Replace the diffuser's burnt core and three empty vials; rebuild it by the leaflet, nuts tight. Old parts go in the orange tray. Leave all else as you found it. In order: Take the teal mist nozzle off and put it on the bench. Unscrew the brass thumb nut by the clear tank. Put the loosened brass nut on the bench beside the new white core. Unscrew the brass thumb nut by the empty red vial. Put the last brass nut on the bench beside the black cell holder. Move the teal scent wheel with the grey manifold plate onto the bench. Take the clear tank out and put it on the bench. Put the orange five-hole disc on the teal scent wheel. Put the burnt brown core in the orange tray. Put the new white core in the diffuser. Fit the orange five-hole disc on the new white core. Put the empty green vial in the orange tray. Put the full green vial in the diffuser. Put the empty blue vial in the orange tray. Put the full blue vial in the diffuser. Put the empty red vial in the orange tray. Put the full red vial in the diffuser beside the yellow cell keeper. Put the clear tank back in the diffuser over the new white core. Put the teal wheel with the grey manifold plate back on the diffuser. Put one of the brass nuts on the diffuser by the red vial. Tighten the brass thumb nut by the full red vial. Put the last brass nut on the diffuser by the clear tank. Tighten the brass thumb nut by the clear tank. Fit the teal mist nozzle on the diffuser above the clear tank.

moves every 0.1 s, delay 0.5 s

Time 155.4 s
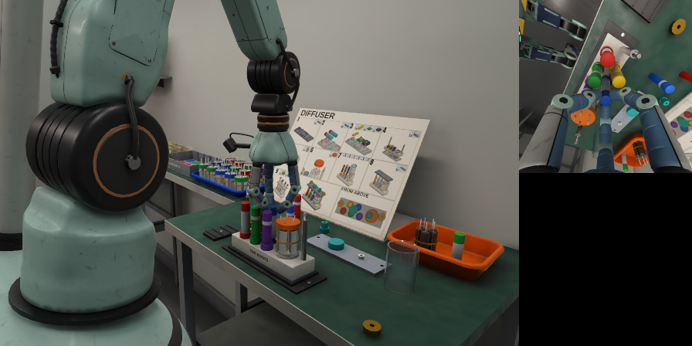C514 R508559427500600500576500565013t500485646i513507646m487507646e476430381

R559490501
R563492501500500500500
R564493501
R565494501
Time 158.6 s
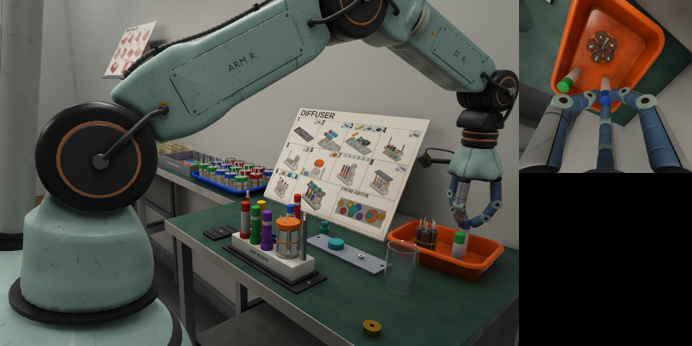C514 R604567429500600500574500567012t500485646i513507646m488507646e530474397

Rt500498500i502501500m498501500
Rt500497500i502501500m497501500
hold
Ri501501500m499501500
R500495500i502501500m498502500
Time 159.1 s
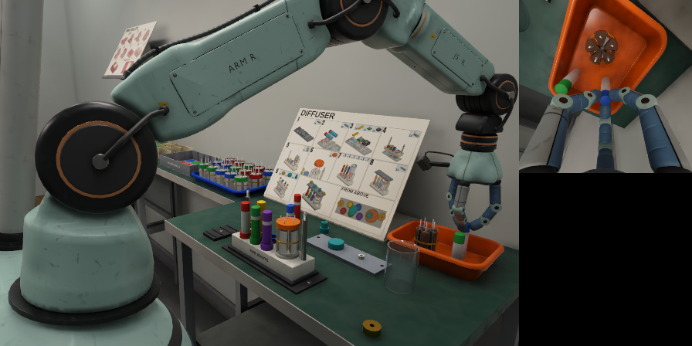C514 R604567429500600500574500567014t500485646i514507646m487507646e530474397

R500485500t500499500i502501500
R489481503i501501500
R471485509
R455490515t500499500
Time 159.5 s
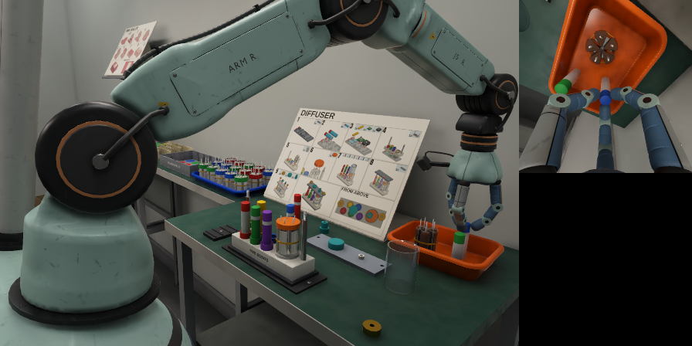C514 R604567429500600500574500567019t500482646i515508646m485508646e530474397

R445494518t500499501
R441497518
R440497518i501501500
R440497518
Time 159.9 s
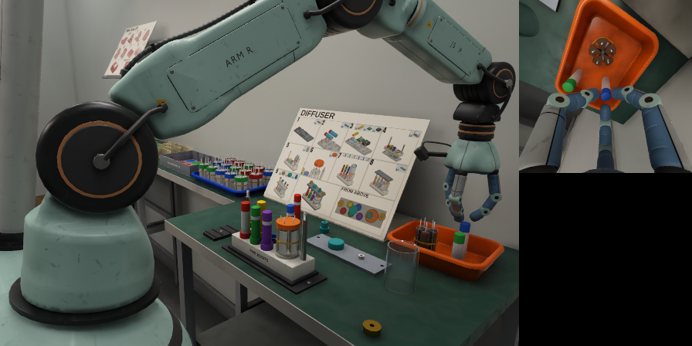C514 R599561431500600500575500567022t500481646i517509646m483510646e525467397

R441498518
R441498518
R440498519
R441498519
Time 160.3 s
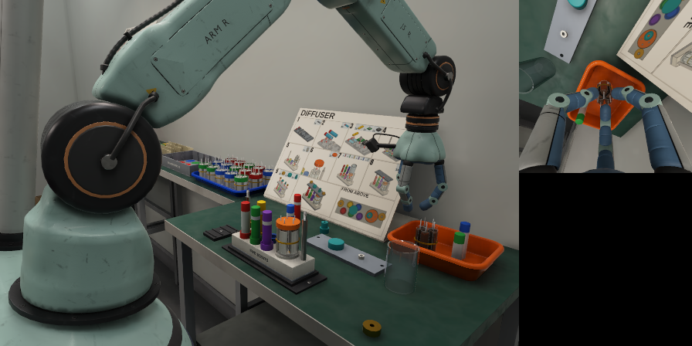C514 R574559439501600500574499567023t500480647i517509646m483510646e510452398

R441498519
R443499518
R448501516
R463507511
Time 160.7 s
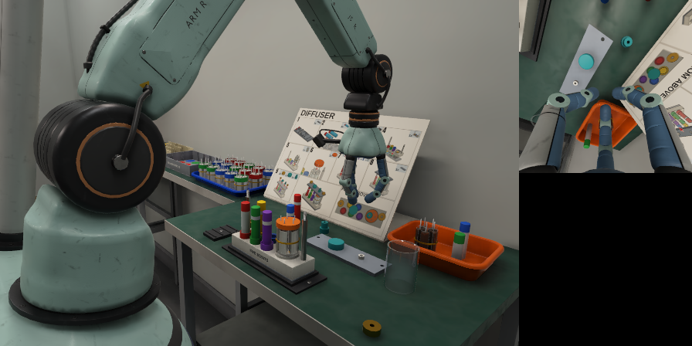C514 R548559446501600500574499567024t500480647i518510646m483510646e497444398

R482514506
R496514502
hold
hold
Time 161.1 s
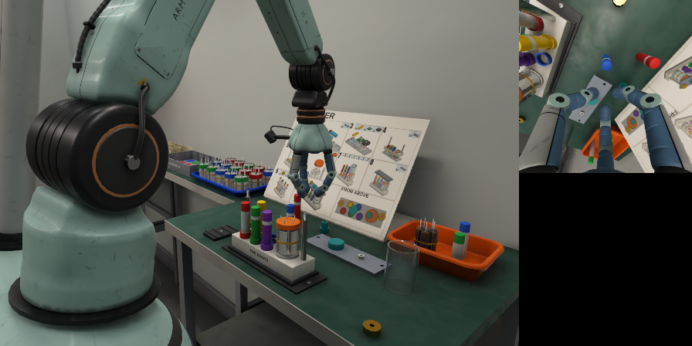C514 R523558454501600500574499567024t500480647i518510646m483510646e487439399

R500500500
hold
hold
R502505501
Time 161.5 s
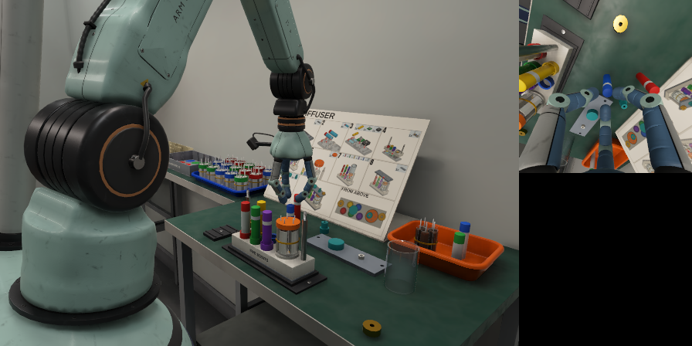C514 R519563455501600500574500567024t500480647i518510646m483510646e486440401

R503511502
R502513502
R501511501
R500506500
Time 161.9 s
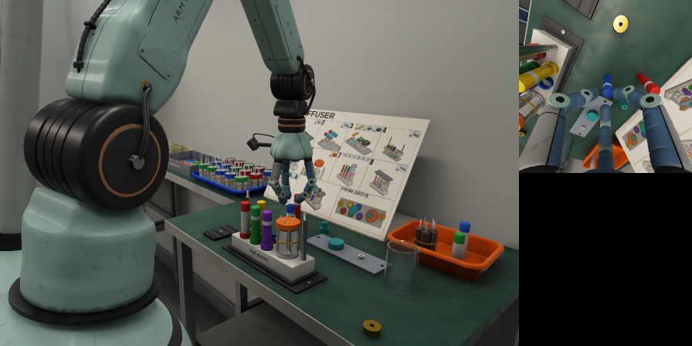C514 R519563455500600500574500567024t500480647i518510646m483510646e487440401

hold
hold
Rt500506500i496498501m503498501
hold
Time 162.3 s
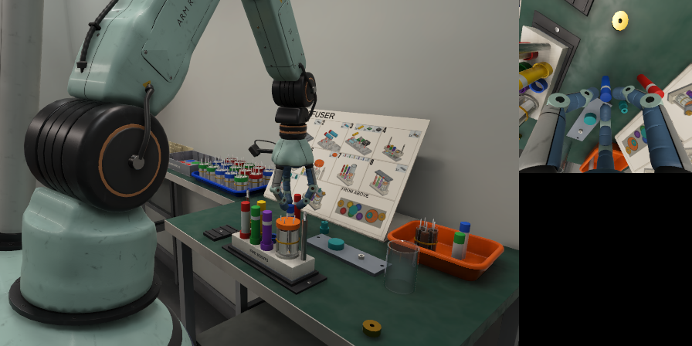C514 R519568456500600500574500567024t500480647i518510646m483510646e489443404

Rt500506500i496498500m504498500
Rt500506500i494497500m505497500
Rt500501499i498499499m505497499
Rt500503498i495497497m504497498
R500501500t500507496i490493494m509495494
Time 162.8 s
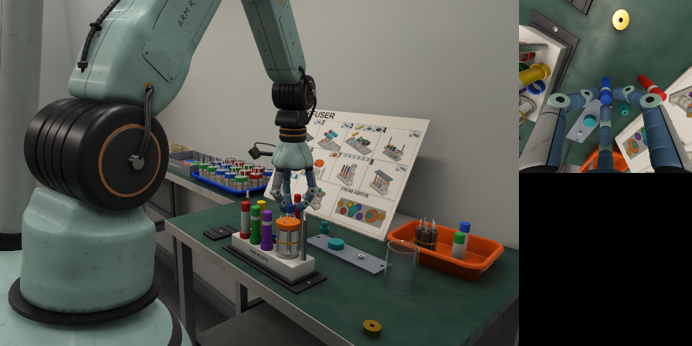C514 R519568456500600500574500567020t500483647i516509647m484509647e489443404

Rt500512494i485491491m514493491
R500499500
R500490500
R499479499m512493493
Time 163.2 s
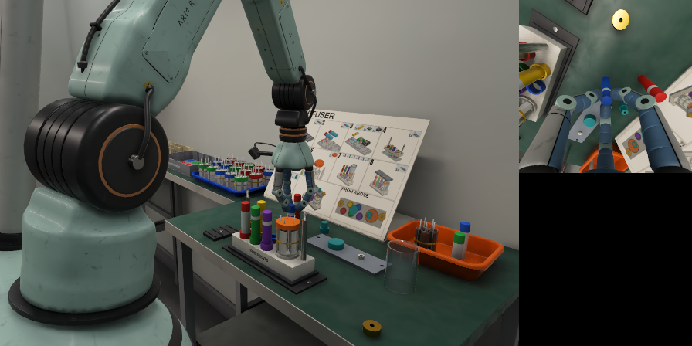C514 R519568456500600500574500567015t500486647i514509648m487507648e489443404

R497466493
R494458485
R489456473500501501500
R484461462
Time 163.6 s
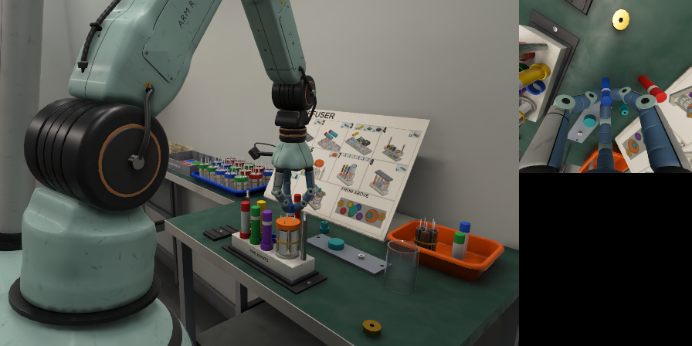C514 R519568456500600500574500567012t500487646i514508647m488507646e488442403

R482466455
R481473454499501500500
R484490462
R490509474
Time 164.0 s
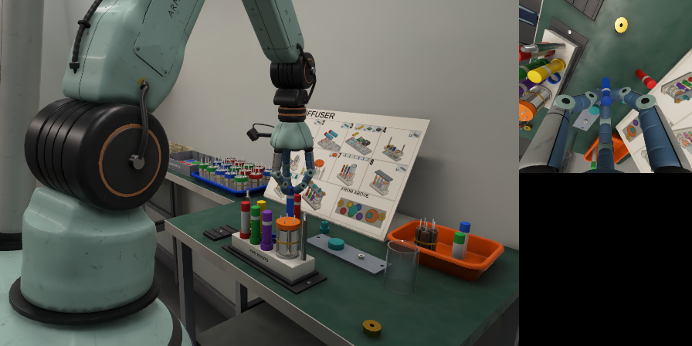C514 R517552451501600500574499567012t500487646i514508647m488507646e481434391

R495525487
R499533496
R500530500
R500521500
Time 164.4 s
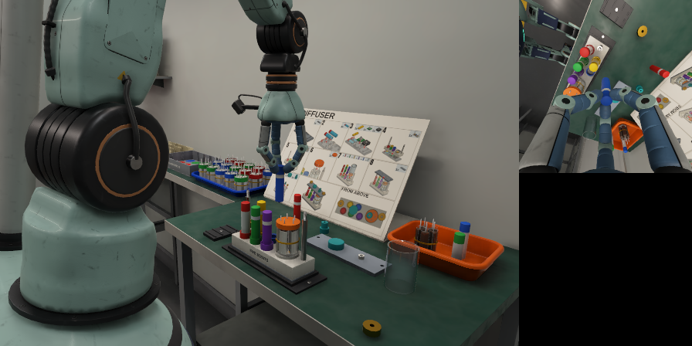C514 R510539433501600501576499566012t500487646i513508647m488507646e469427372

R500510500
hold
hold
R500500499
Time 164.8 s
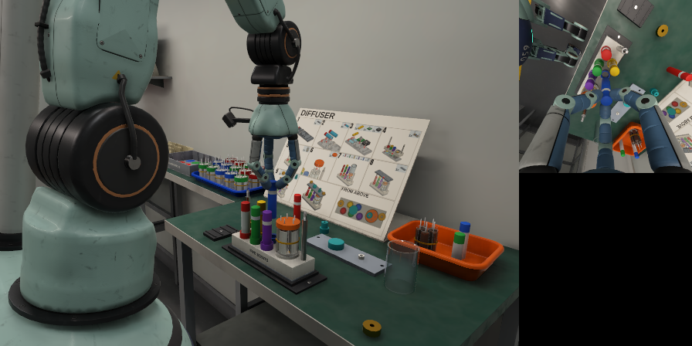C514 R508550428500600500576500566012t500487646i513508647m488507646e472428377

R499502499
R499504499501501499500
R499505499
R499505499
R500505500
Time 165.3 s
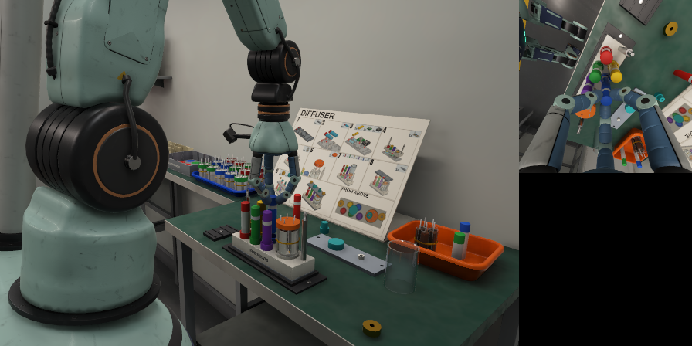C514 R508554428500600500576500566012t500487646i513508647m488507646e473429378

R500505500
R500505500
R500505500
R500505500
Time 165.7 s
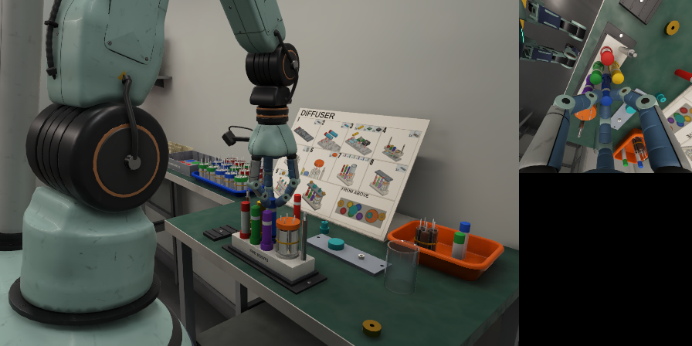C514 R508556427501600501576499565012t500487646i513508647m488507646e474429379

R500505500
hold
R500500500
hold
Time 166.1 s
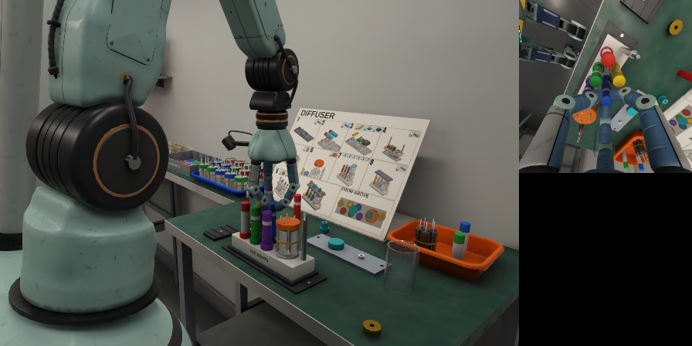C514 R508558427501600501576499565012t500487646i513508647m488507646e475429380

R500500500
hold
hold
hold
Rt500509496i489493494m510494495
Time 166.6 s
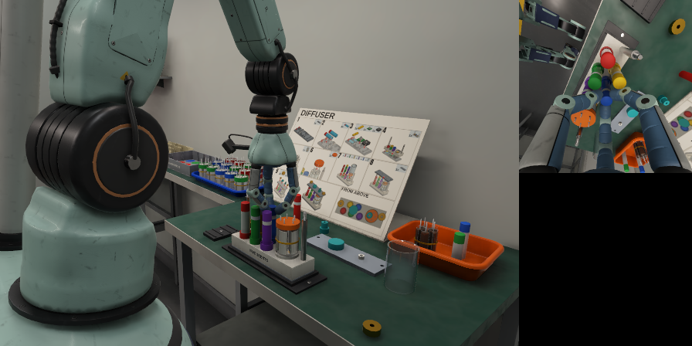C514 R508559427501600501576499565013t500487646i514508647m488507646e476430381

Rt500503498i496497498m504498498
Rt500499500i501500500m499500500
Rt500497500i502501500m497501500
Rt500495500i504502500m496502500
Ri503502500m497502500
Rt500497500i502501500
Rt500498500
R500499500m499501500
R500491500500499500500
R499483500500497500500
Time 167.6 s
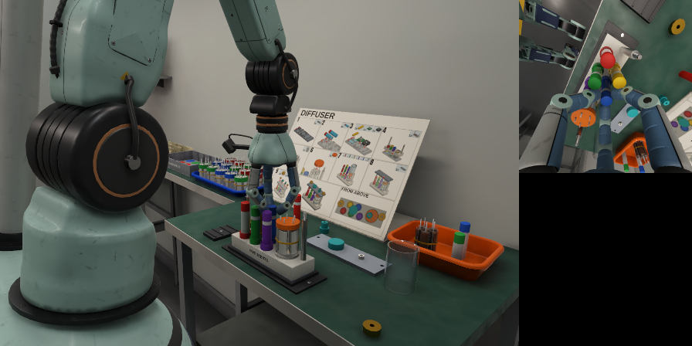C514 R508559427501600501576499565021t500482646i517510647m484509646e475430381

R492481503500484500500
R485483506499467500500
R481488508499457500500
R480493509500454500500
R480497508500454500500
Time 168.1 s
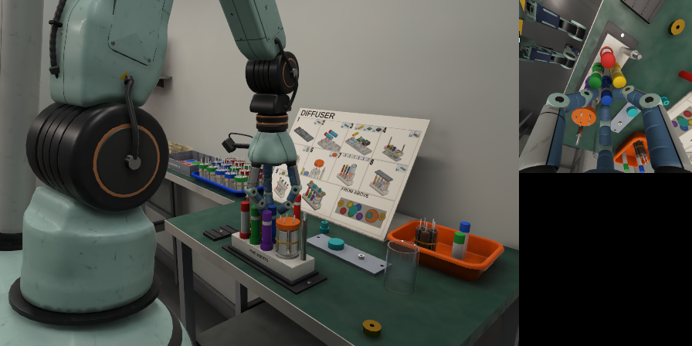C514 R508557427501600501575499566024t500480646i518510647m483510646e473429378

R481500508499457501500
R487507505499471501500
R495514502500487500500
R499511500
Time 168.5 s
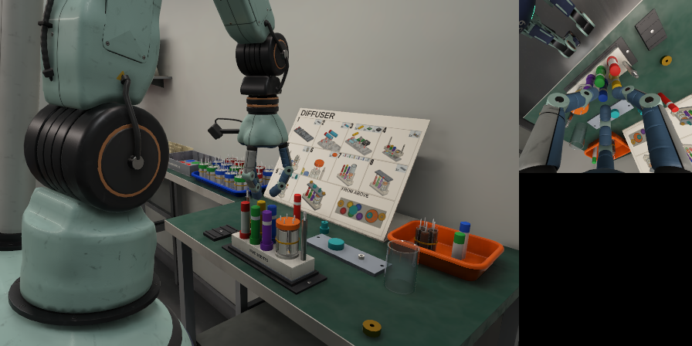C514 R501550430501600500534499594024t500480646i518510647m483510646e470427374

R500504500
hold
hold
R500505500
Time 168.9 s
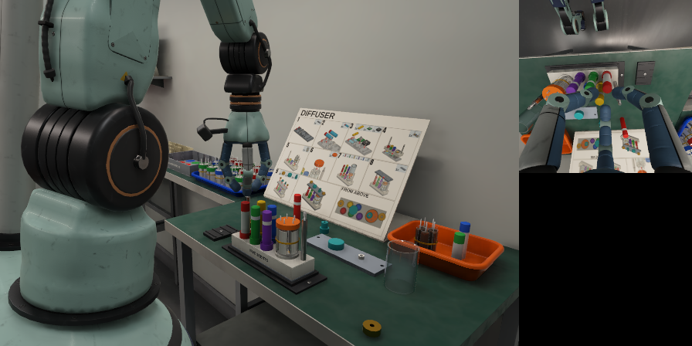C514 R494552432500600500482501598024t500480646i518510647m483510646e471428377

R500511501
R500512501
R501510501
hold
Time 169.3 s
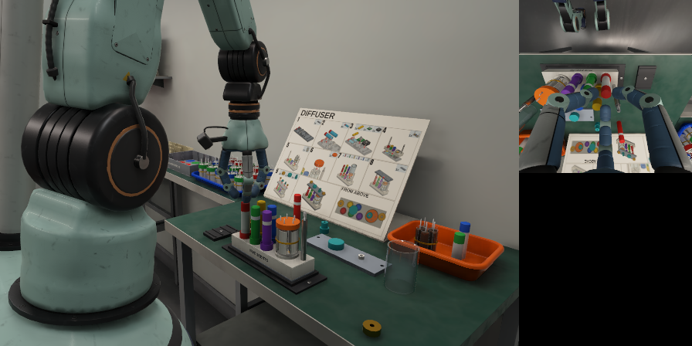C514 R494554432500600500481500598024t500480646i518510647m483510646e471428377

R500502500
hold
hold
Rt500505500i495498500m504498500
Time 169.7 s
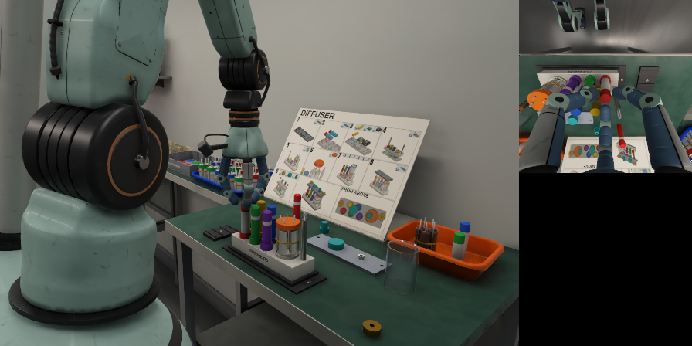C514 R494558433500600500481500598024t500480646i518510647m483510646e473429381

hold
Rt500505500i495497500m504498500
Rt500505500i495497500m504498500
Rt500501500i499499499m501500500
Rt500504498i494496496m506497497
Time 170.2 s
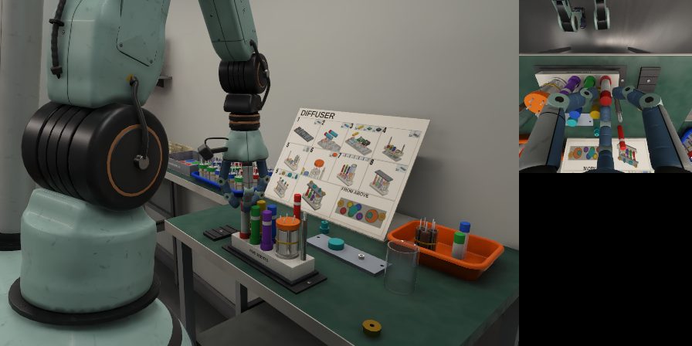C514 R494559433500600500481500598023t500481646i517510647m483510646e473429382

R500500500t500508496i489493493m511494494
Rt500511495i485492492m514492492
R500498500i486492492
R500490500t500510495
R500479500
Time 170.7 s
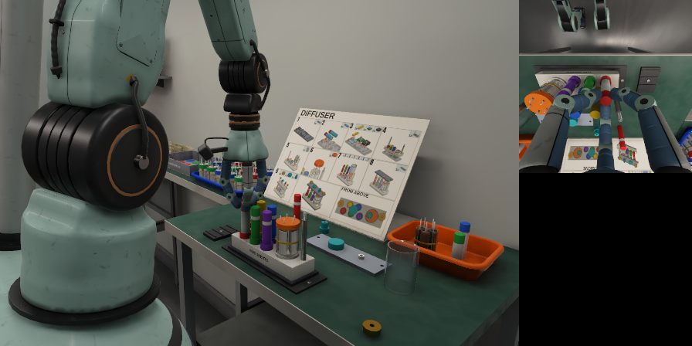C514 R494559433500600500481500598015t500485647i513508647m486508647e473429381

R501465500
R504453501
R515450502
R528453504
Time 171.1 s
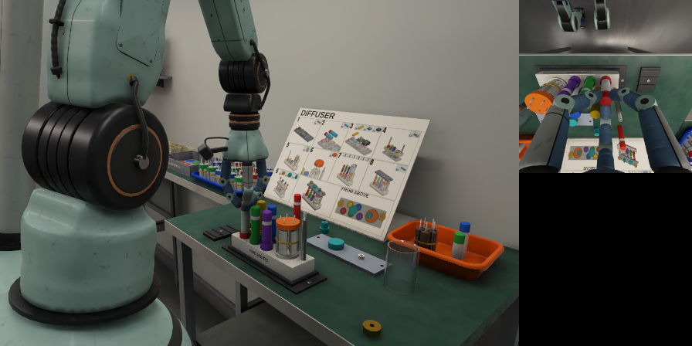C514 R494558433500600500482500598012t500486646i512507646m487508646e472429380

R544469507
R555487509
R561502509499499500500
R562509508
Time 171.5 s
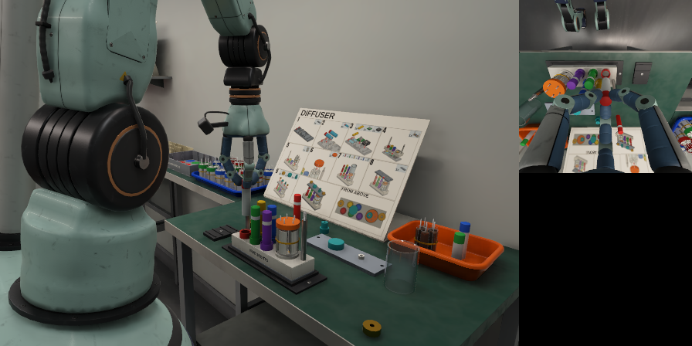C514 R496541433501600500481500598012t500486646i512507646m487508646e467426368

R561512508
R562513508
R561513508
R561513508
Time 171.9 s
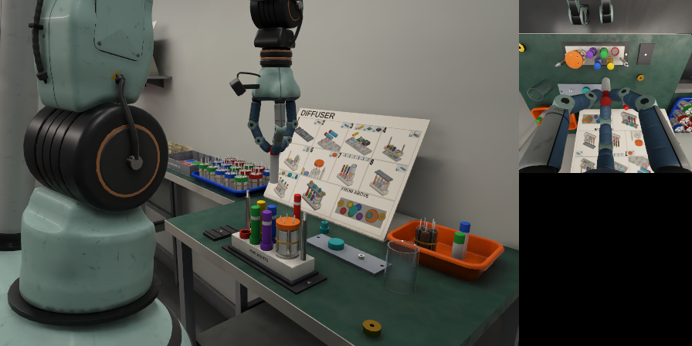C514 R515530436500600500481500598012t500486646i512507646m487508646e472428376

R561513508
R561513508
R562513508501499499500
R561514508
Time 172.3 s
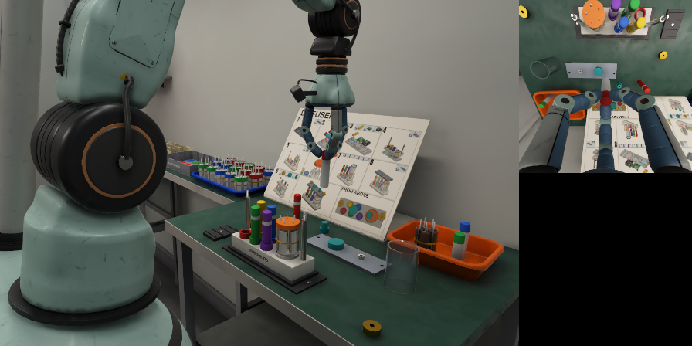C514 R542535440499600500481500598012t500486646i512507646m487508646e487435388

R557513508
R549513507
R533514504
R517515502
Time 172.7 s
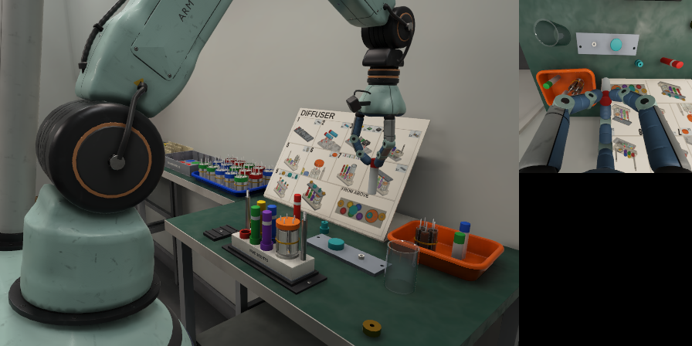C514 R567539444499600499480500598012t500486646i512507646m487508646e505448397

R507510500
R502504500500500499500i487493493m512492493
hold
hold
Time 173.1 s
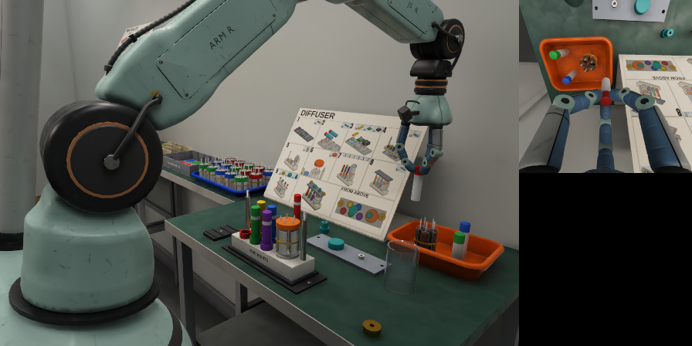C514 R590544447499600500480500598012t500486646i512507646m487508646e519464402

R500509500
R500519500
R499529501
R499535501
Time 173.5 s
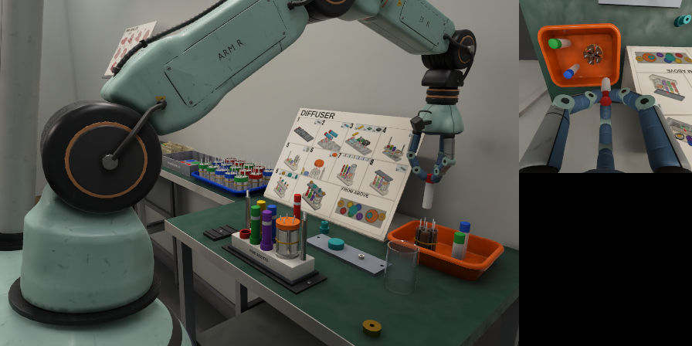C514 R593548447500600500480500598012t500486646i512507646m487507646e521466403

R499532501
R500526500
R500517500
R500510500
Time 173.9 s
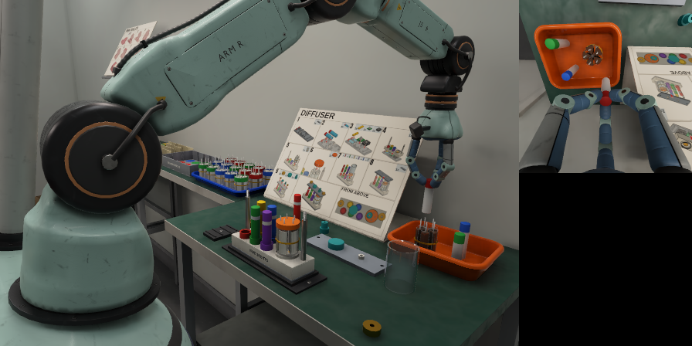C514 R593553447500600500480500598012t500486646i512507646m487507646e522468403

R500504500
hold
R500500500
hold
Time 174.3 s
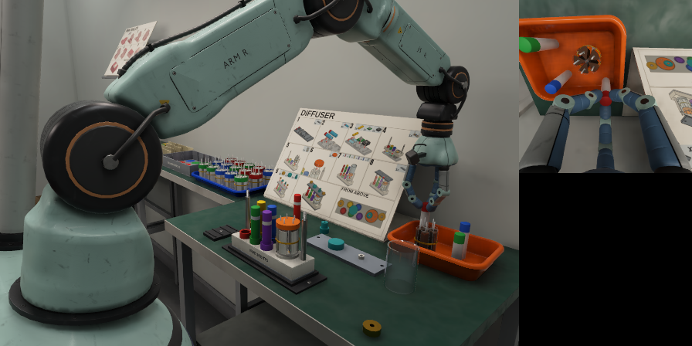C514 R592566447500600500480500598012t500486646i512507646m487507646e524472405

Rt500508496i491494495m510495495
Rt500503499i497498499m503498499
Rt500499500i501501500m499500500
Rt500497500i502502500m497501500
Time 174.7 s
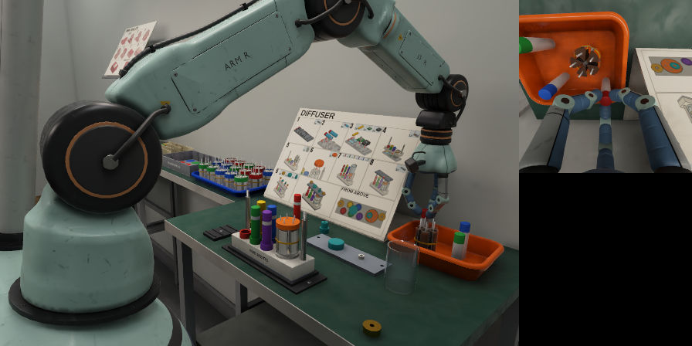C514 R592568448500600500480500598012t500486646i512507646m487507646e524472405

R500500500t500496500i503502500m496502500
hold
Rt500497500i502501500m499501500
hold
R500498500i501500500
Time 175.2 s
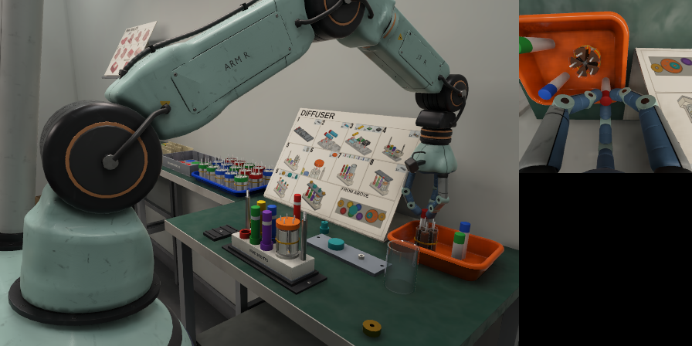C514 R592568448500600500480500598016t500485647i514509647m485508647e524472405

R500490500i501500500
R496481500
R480479497
R461482496
R446487497
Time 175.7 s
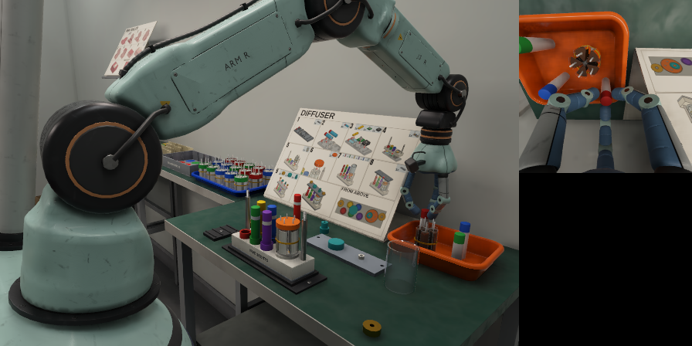C514 R592568448500600500480500598023t500481647i516510647m483510647e524472405

R440492501
R439495512
R442497523
R446499531
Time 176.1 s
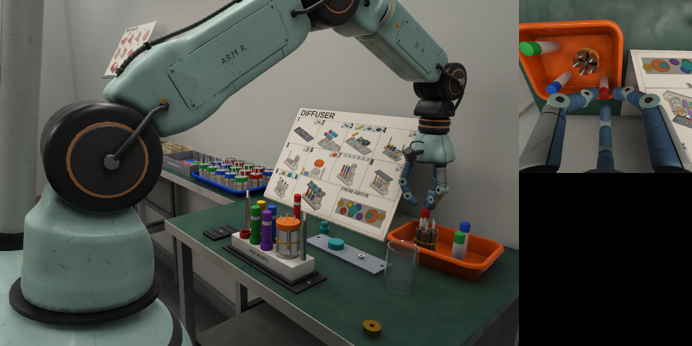C514 R587560447500600500480500598023t500480647i517510647m483510647e517462403

R448500536
R448500538
R448501537
R453504533
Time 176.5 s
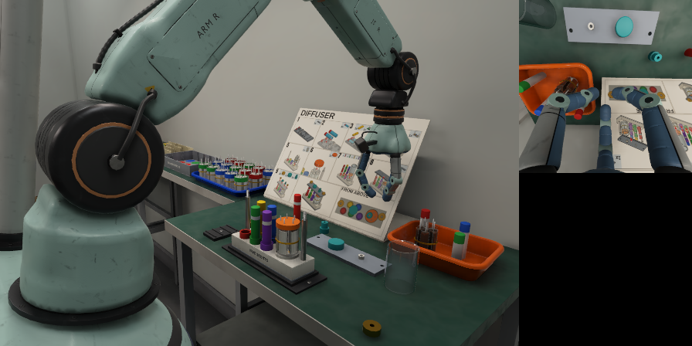C514 R561557450501600500480500598023t500480647i517510647m483510647e502449402

R460507529
R476513518
R492517507
R500512501
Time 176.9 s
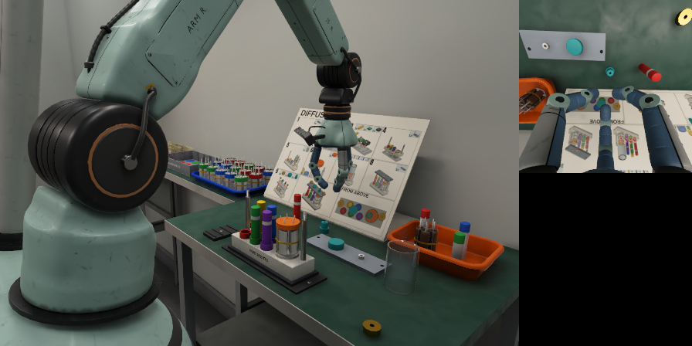C514 R538557465501600500480500598023t500480647i517510647m483510647e493447407

hold
hold
hold
R501505501
